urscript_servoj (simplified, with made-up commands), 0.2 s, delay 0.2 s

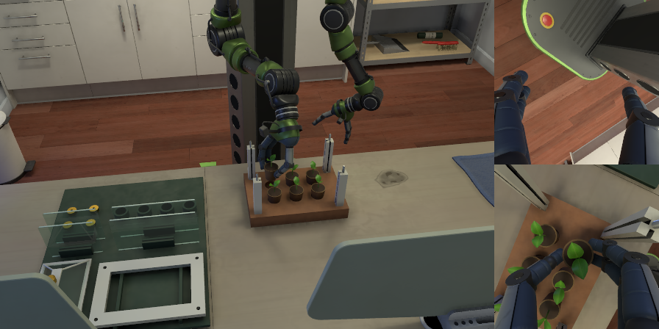R joints 4 -16 113 -14 -54 167, 433 -320 848, 2 -38 -93, -100 -8 1, 30, tips 0 -23 145, 12 24 146, -12 23 146. L joints 34 -10 45 0 -95 0, 78 217 561, -28 -20 -94, -77 -53 34, 126, tips 0 75 145, 12 -74 147, -12 -74 147. Torso joints 682. Base. Camera 1224 -860 1640, -67 39 -63, 52 85 -3
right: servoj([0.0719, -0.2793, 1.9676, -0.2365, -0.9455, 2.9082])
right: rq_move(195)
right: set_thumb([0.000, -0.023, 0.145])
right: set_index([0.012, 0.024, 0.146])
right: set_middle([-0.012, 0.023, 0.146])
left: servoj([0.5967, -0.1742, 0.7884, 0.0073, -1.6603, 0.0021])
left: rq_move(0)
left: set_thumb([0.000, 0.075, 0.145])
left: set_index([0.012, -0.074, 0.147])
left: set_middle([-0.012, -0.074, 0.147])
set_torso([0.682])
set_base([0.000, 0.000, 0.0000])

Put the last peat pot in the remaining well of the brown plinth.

right: servoj([0.0743, -0.2814, 1.9490, -0.2356, -0.9217, 2.9106])
right: rq_move(225)
right: set_thumb([0.000, -0.016, 0.143])
right: set_index([0.012, 0.017, 0.145])
right: set_middle([-0.012, 0.017, 0.144])
set_base([0.000, 0.000, 0.0001])
